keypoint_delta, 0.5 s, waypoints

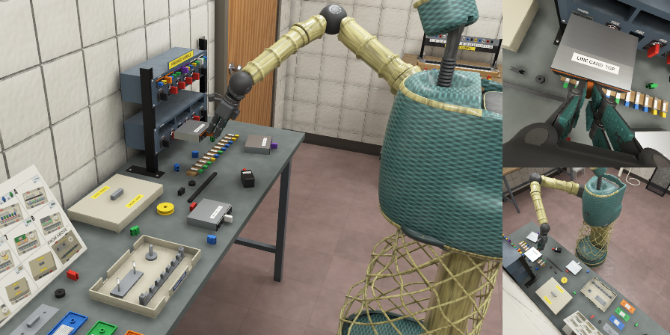R -115 797 1828, -42 89 15, 34 0 94, 11. Base. Camera 1851, 2 46 89, 100 -4 0

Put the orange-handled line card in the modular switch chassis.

R456496498502499512494499491 B500500500
